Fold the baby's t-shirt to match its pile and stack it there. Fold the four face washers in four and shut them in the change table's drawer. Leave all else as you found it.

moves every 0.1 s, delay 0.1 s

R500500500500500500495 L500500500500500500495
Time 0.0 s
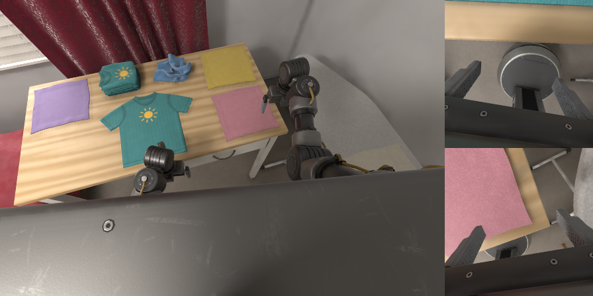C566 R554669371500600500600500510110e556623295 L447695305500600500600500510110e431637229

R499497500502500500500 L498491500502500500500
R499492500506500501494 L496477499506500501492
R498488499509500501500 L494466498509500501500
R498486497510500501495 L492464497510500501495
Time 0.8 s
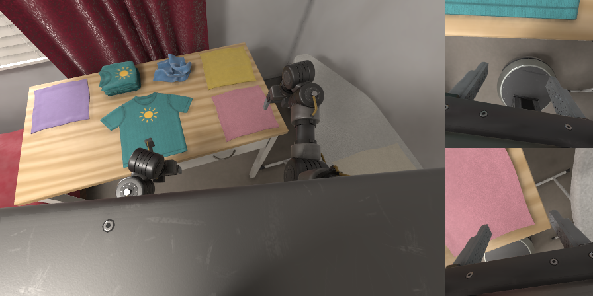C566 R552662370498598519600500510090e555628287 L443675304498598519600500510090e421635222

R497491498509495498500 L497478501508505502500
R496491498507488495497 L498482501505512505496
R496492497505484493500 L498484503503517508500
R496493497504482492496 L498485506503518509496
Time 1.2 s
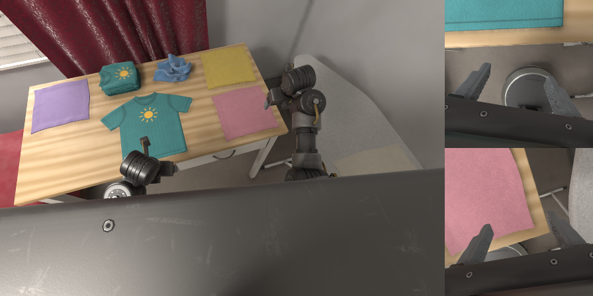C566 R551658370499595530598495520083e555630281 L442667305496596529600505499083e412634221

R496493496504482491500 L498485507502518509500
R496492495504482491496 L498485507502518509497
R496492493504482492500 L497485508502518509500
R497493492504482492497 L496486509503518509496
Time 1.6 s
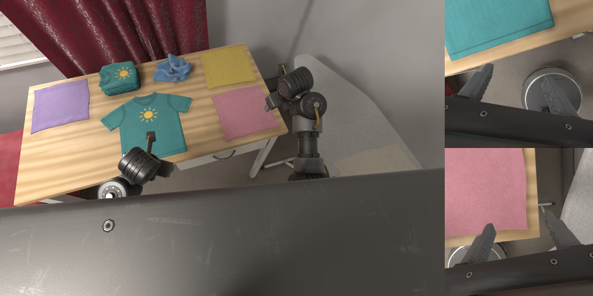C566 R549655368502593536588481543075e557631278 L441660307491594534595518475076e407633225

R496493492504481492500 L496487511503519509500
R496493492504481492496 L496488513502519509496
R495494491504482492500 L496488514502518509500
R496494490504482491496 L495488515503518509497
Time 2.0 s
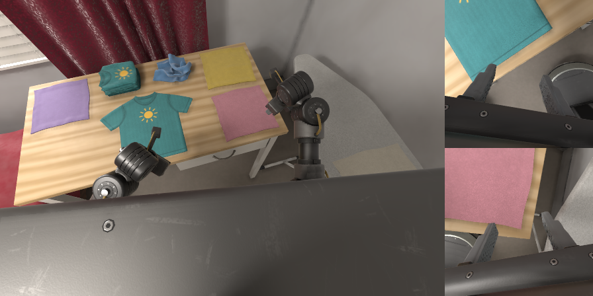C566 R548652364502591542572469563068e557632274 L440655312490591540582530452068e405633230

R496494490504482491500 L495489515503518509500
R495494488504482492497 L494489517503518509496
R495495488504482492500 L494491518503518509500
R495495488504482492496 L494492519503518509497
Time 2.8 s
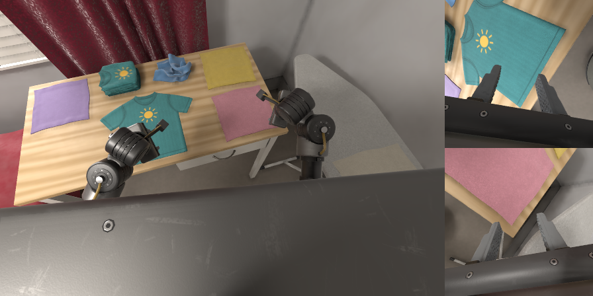C566 R544648355499585553523449583054e556635263 L435648326490585551539550423054e404633237

R494497484504482491500e491502482 L492496523503519509500
R494498484504482491500 L492497523503518509500
R496499488503486494500 L495498518503514507500
hold
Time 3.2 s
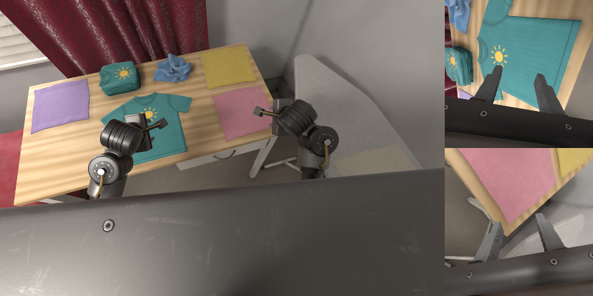C566 R542647348496582557495443582050e553636255 L432647336494582556512557418050e412635238

L499500502
R500500500500500499500 L498500500500500501500
hold
L500500500
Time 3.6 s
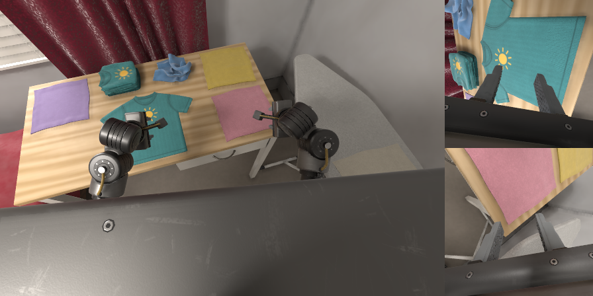C566 R541647348495582557492442581050e551636253 L432647337494582557508557419050e415635238

B500500501
B500500506
B500500514
B500500524
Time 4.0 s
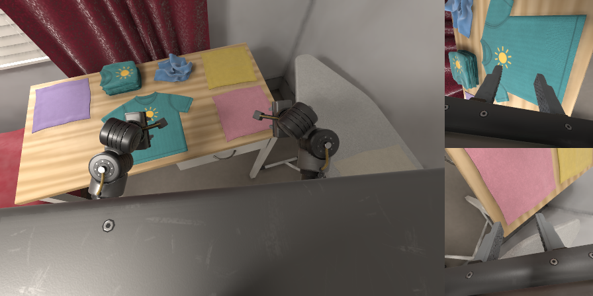C566 R541647348495582557492442581050e552636253 L431647337494582557508557419050e414635239

R499500500 B500500534
R499500500 L499500499 B500500544
R499500500 L499500499 B500500552
B500500559
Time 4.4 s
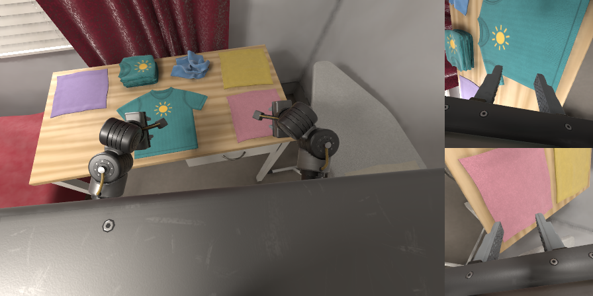C566 R541647348495582557492443581050e552636252 L431647337494582557508557418050e414635240

B500500565
R499500500 B500500571
L499500499 B500500575
B500500577
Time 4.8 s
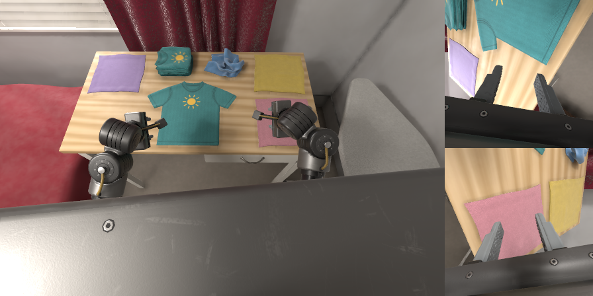C566 R541647348495582557492443581050e553636252 L431647337494582557508557418050e415635240

B500500582
B500500582
B500500581
B500500579
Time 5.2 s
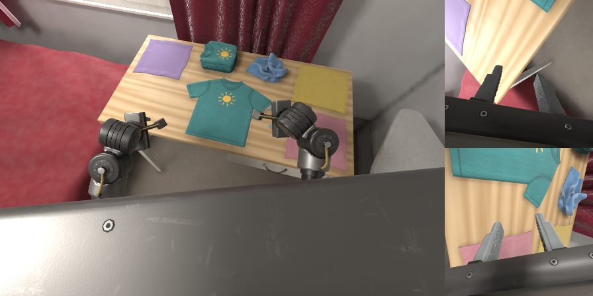C566 R541647348495582557492443581050e554636252 L431647337494582557508557419050e415635240

B500500578
B500500574
B500500569
B500500561
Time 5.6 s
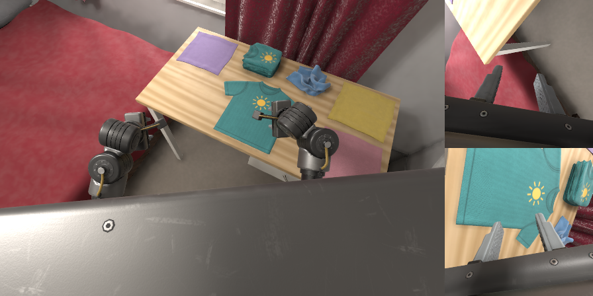C566 R541647348495582557492443581050e553636252 L431647337494582557508557419050e415635240

B500500555
B500500547
L501500501 B500500539
B500500529
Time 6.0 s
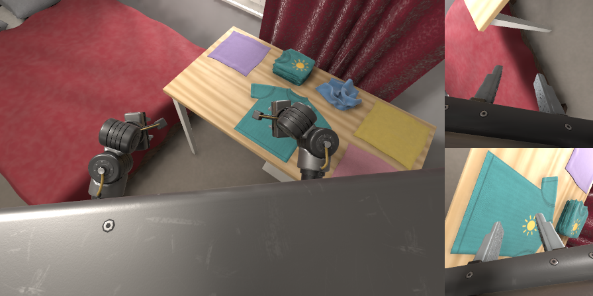C566 R541647348495582557492443581050e553636253 L431647337494582557508557419050e415635239

R501500500 B500500519
L501499500 B500500510
R502500499 L502499500 B504500503
B515500500
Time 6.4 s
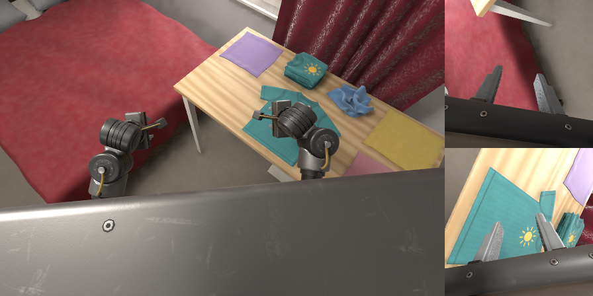C566 R541647348495582557492443581050e553636254 L432647337494582557508558419050e415635238

L500501502 B529500499
B542500499
B552500499
B558500499
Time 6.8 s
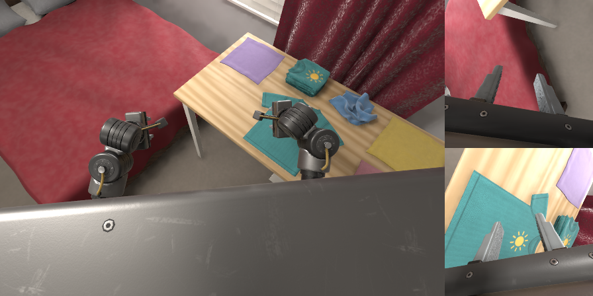C566 R541646348495582558492442581050e552636252 L432647337494582558508558419050e414635237

R500500501 B560500499
B557500499
B551500500
B542500500
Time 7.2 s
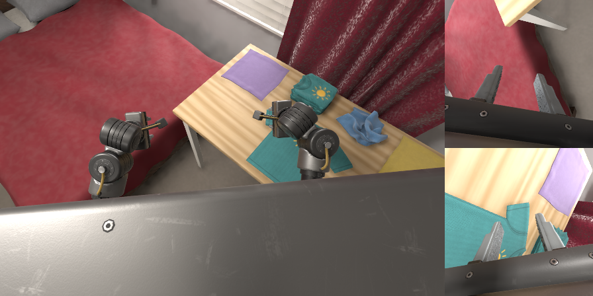C566 R541647347495582557492443581050e552636250 L432647337494582557508557418050e414635235

B529500500
B515500500
B504500496
B499500487
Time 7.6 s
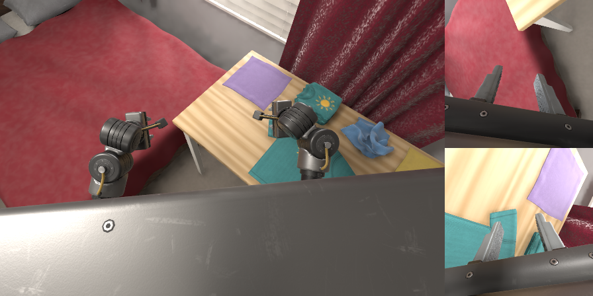C566 R541647347495582557492443582050e552636252 L432647336494582557508557418050e414635236

B499500476
L501500501 B500500465
R501502503 B500500454
B500500445
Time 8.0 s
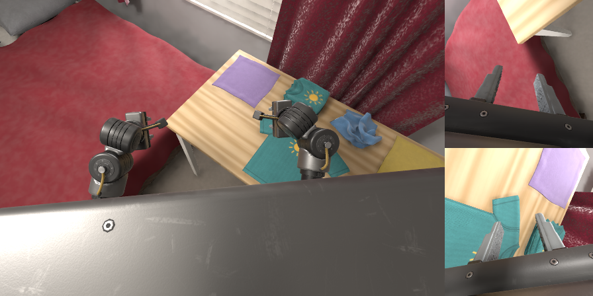C566 R541647348495582557492442581050e552636255 L432647337494582557508558419050e414635237

R502500498 L501499500 B500500437
B500500430
L502499499 B500500426
B500500424
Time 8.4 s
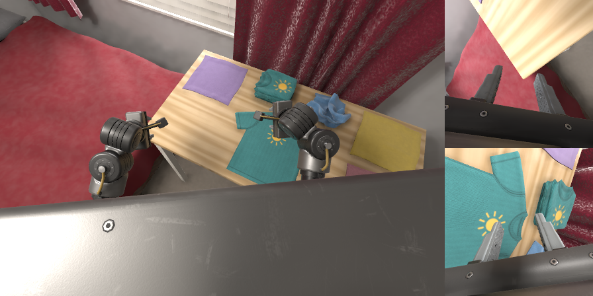C566 R542647347495582557492442581050e551636255 L432647337494582557508558419050e414635237

R500500501 B500500422
B500500422
B500500424
B500500428
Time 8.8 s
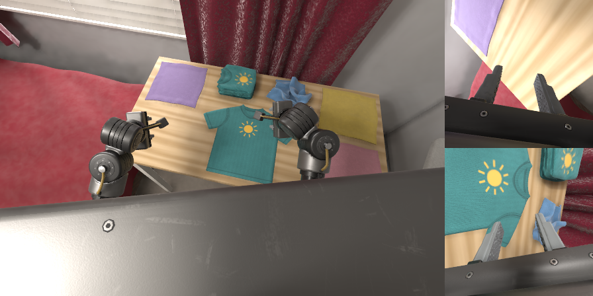C566 R542647347495582557492443581050e550636254 L432647337494582557508557418050e413635236

B500500433
L499500500 B500500439
B500500447
B500500458
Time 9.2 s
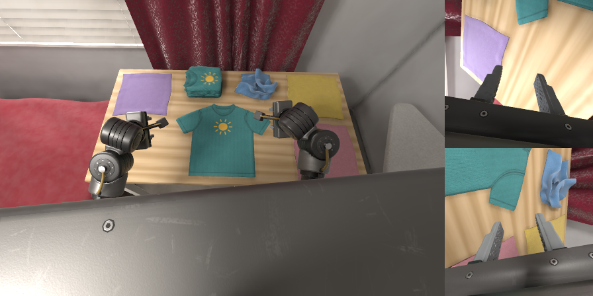C566 R542647347495582557492443581050e551636254 L432647337494582557508557418050e413635237

R499499500 L499500499 B500500468
B500500479
B500500490
R499500500
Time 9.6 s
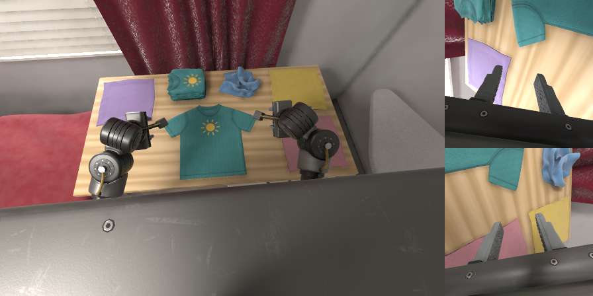C566 R541647347495582557492442581050e551636253 L432647337494582557508557419050e413635238

L499500500
hold
R500500500
hold
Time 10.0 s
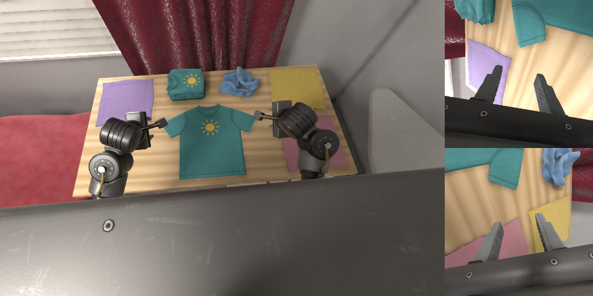C566 R541647347495582557492442581050e552636253 L432647337494582557508557419050e414635238

hold
R490506509496502501500 L506506510497497499500
R481512518493505501497 L512512521493495497497
R476516524491507501500 L514516528491494497500
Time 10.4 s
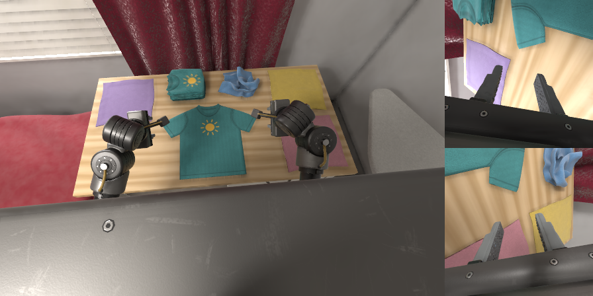C566 R539648350495583555494445583050e552636256 L433648340494583555510556418050e414635241

R478518524490507502500 L516517528490494496500
R478516521490506503500 L514515524491493497500
R477514518491506502500 L513514521491493497500
R479514516491506501500 L511514519491494497500
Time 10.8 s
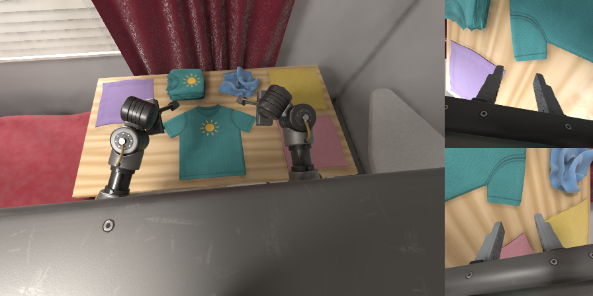C566 R530655358498590543503457590047e555633270 L439655349493590543521543412047e420634255

R482515517491506502500 L511515520491494497500
R483515517490507502497 L512515519491494497500
R484515516490507502500 L511515518491494497497
R486514513491507502500 L509515516492493496500
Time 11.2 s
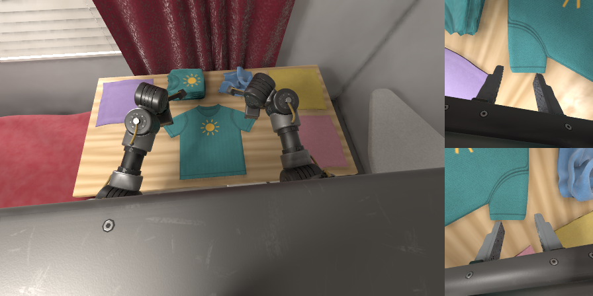C566 R522661365500595531513469594047e552629282 L443661358494595530530531410047e427631267

R487514511491506502497 L508515514492493496500
R488514510491506502500 L507514512491494497500
R490514510491506502500 L506514510491494497500
R492515508491506502500 L506514509491493497500
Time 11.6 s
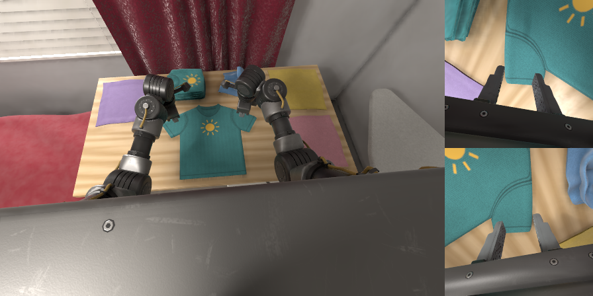C566 R517667370500598518522482596043e548624292 L447667364497598518539518410044e434626277

R494515506491506501500 L505515508492494497500
R495515505493505501500 L504514506494495498500
R496514504496503500500 L503514504496497499500
R496514503498502500500 L503514503497498500500
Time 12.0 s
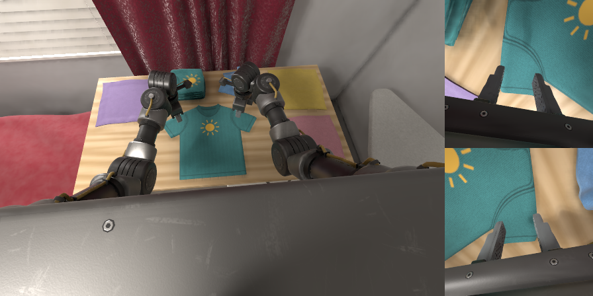C566 R515673373499600507529494595043e545619299 L448673366499600507547507412044e437622285

R497514503498502500500 L502514503497498500500
R498514503497502500500 L502514503497498500500
R498514502497502500500 L502515503497498499500
R498514502497502500500 L501514503497498499500
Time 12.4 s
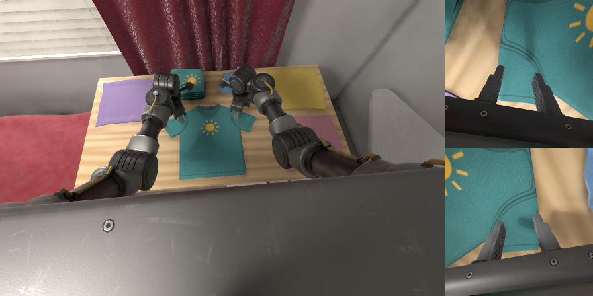C566 R514679374500600503532497595043e546616304 L449679368499600503549503413044e438619289

R499513501497501500500 L500513501
R499508501 L501508500499499500500
hold
hold
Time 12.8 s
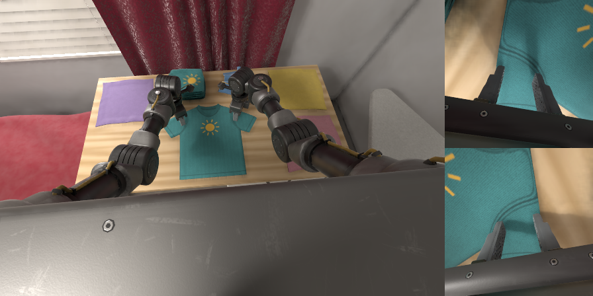C566 R513684374500600500533500594043e545613307 L450684368500600500551500414044e439617292

hold
R500500499500501500500
hold
R500500500
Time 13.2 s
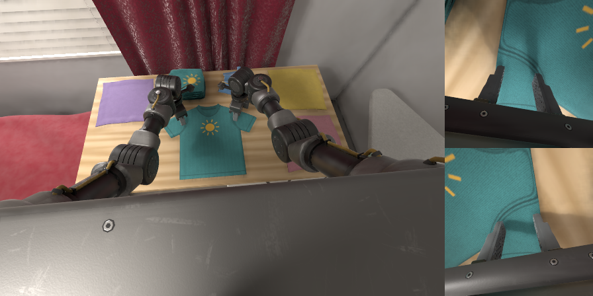C566 R513684374500600500534500594043e545613308 L450684368500600500551500414044e439617292

R500501500 L499501500
R500502500 L500503500
R500504500 L500504500
R500504500 L500504500
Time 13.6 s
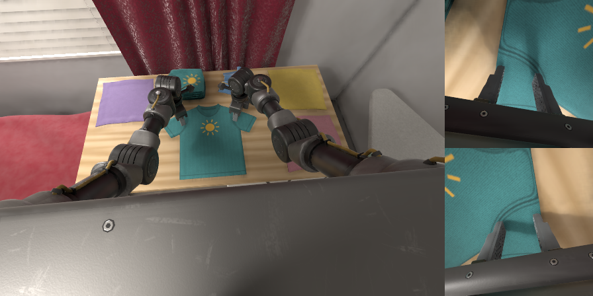C566 R513684374500600500534500594043e545613308 L450685368500600500551500414044e439616292

R501505500 L500504500
R501504500 L500505500
R500503500
R500502500500500500497 L500502500500500500497
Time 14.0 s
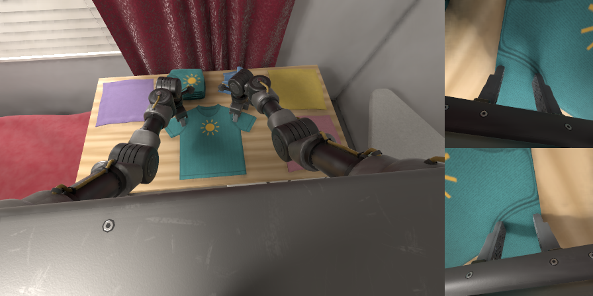C566 R513686374500600500534500594043e545612308 L449686368500600500551500414044e439616293

R500501500500500500496
R500501500500500500508
L500501500500500500496
hold
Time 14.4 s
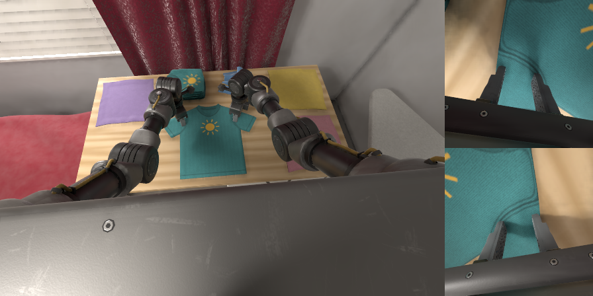C566 R513686374500600500534500594041e545612308 L449686368500600500551500414039e439616293

L500501500500500500503
hold
hold
R500501499500500500495 L500501499500500500496
R499501498500500500490 L501501498500500500490
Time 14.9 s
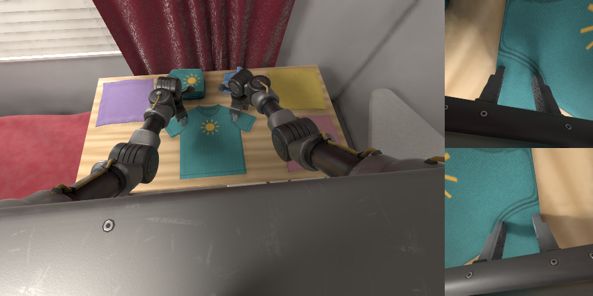C566 R513686374500600500534500594041e545612308 L450686368500600500551500414042e439616293

R499501497 L501502497
R499501497500500500494 L502502497500500500490
R499501497 L501501497500500500493
R499501498500500500495 L501501497500500500490
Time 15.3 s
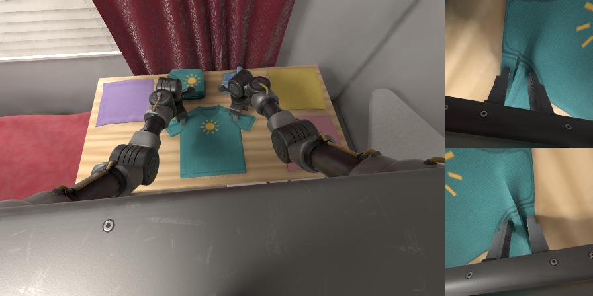C566 R513686373500600500534500594025e545613308 L450686368500600500551500414025e440617292

R499501497 L501502498500500500495
R499501497500500500494 L501502498500500500497
R499501497 L501501497
R499501498500500500495 L502501497499500500490
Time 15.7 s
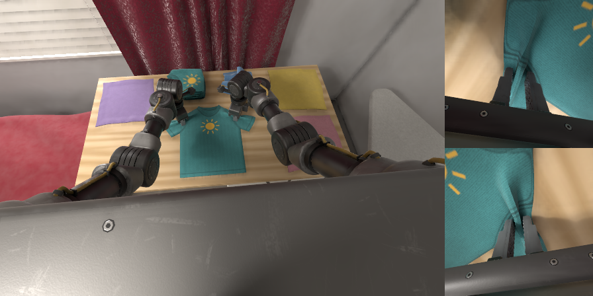C566 R513686372500600500534500594015e545614306 L451686367500600500551500414020e440617291

R499501497 L501502497
R499501497500500500497 L501502497500500500497
R499501497 L501501497
R499502497500500500495 L501502497
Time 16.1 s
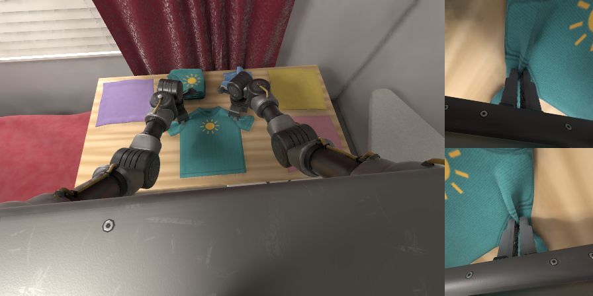C566 R512686371500600500534500594005e545615305 L451686366500600500551500414006e440618290

R499502497 L501502497
R499501497 L501502497
hold
hold
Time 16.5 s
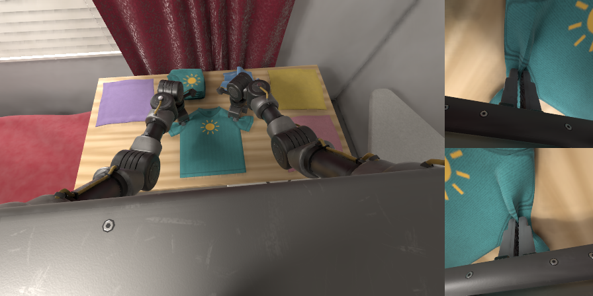C566 R512686370500600500534500594003e545616304 L452686365500600500551500414006e440619289

hold
R499493499502499500500 L501493498501501501500
R499485498504498500500 L501485497503502501500
R500479498505498500500 L501479498505502501495
R500478498505498500500 L501478498505502500500
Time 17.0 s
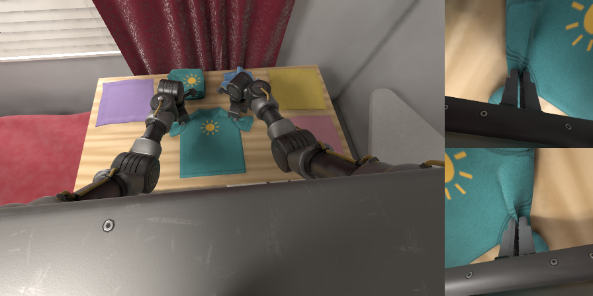C566 R512683370500600503533497594003e546618301 L452683364499600502550502413005e440620286

R499478498505498500500 L501478498505502500500
R499479499505498500500 L500479499505502501500
R500479500504498500500 L500479500505502501500
R500479500505498500500 L500479500505502501500
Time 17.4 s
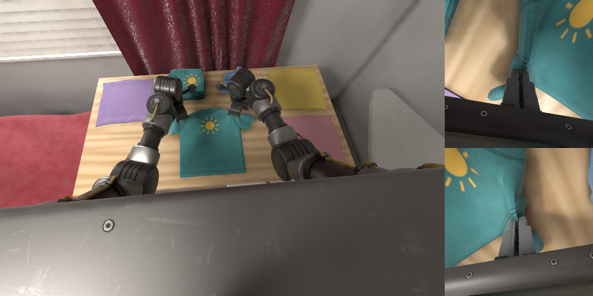C566 R511675369499599510530491595003e545621297 L452675364499600510547509412003e438623282

R500478500507497500500 L500478500507502501500
R500477500509497500500 L500477500508503502500
R500477501510496499500 L500477501509504502500
R500477502510496499500 L500477502510504502500
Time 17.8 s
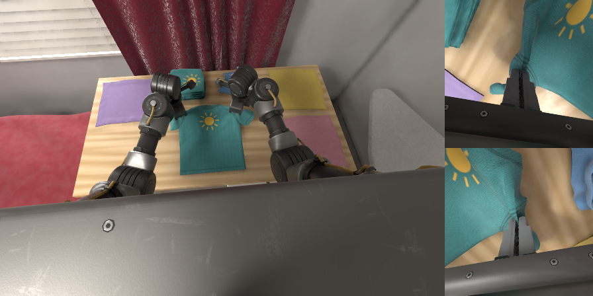C566 R511666369498598519527482595003e545623293 L452666364498598519544518412003e436625279

R499477503510496499500 L500477503510504502500
R500476503510496500500 L499477503510504502500
R500477503510496500500 L500477503509504502500
R500478503510496500500 L500477503510504503500
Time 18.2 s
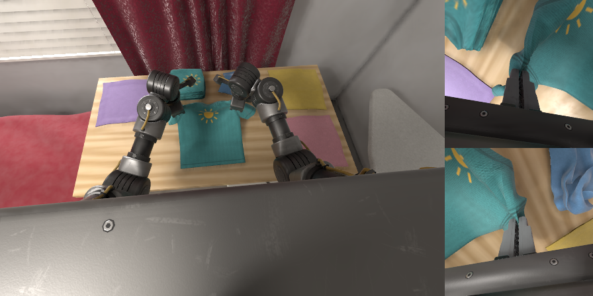C566 R511656370498595533521469592003e548625290 L452656365496595532538531413003e432627276

R499478504510496499500 L500477504510504503500
R499477505510496499500 L499478505510504502500
R500478505510496499500 L499478505510504502500
R500479505509496500500 L500479505510504502500
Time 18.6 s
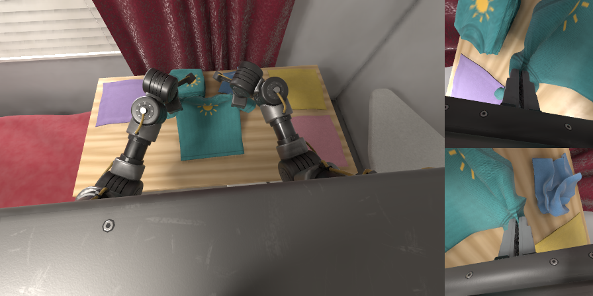C566 R511647372497589545516456588003e552626290 L452647366495589545533544416003e427627275

R500480505508497499500 L499480505508504503500
R499480505507497499500 L499481505507503503500
R500481505507497499500 L499481506506502503500
R500481506507498499500 L500481506506502502500
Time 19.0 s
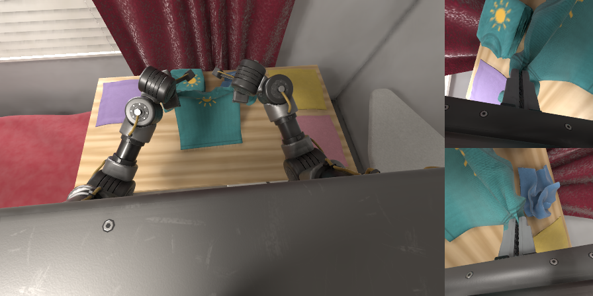C566 R511639374495583555512446583003e555625292 L452639368494583555526555421003e421626276

R499481507507498498500 L500481506506503502500
R499482507506498498500 L500482506506503503500
R500483508506497498500 L499482508506502503500
R500482508507497499500 L498482509506502502500
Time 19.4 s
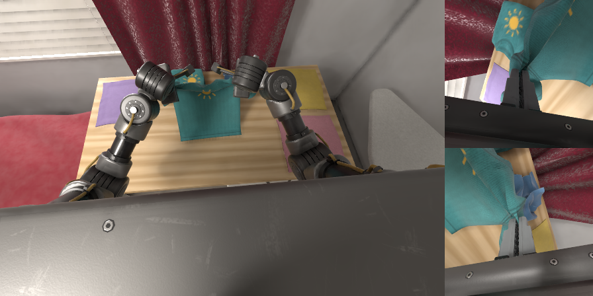C566 R511631376495578562508438578003e559623295 L452631371493578562522562425003e417624279

R499482509507497499500 L499482509506503502500
R499483509506498499500 L499483509506503503500
R499483509506498498500 L500483509507502503500
R499484509507498498500 L499484510507502503500
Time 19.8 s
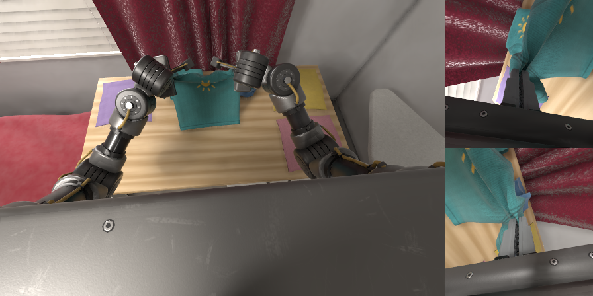C566 R510624380494572569504431573003e562620300 L451624374493573569517569429003e413621282

R499484510507497499500 L498485510506502502500
R500484511506497499500 L499485510506503502500
R499485511506497499500 L500485510506503503500
R500487510506498498500 L499486510506502503500
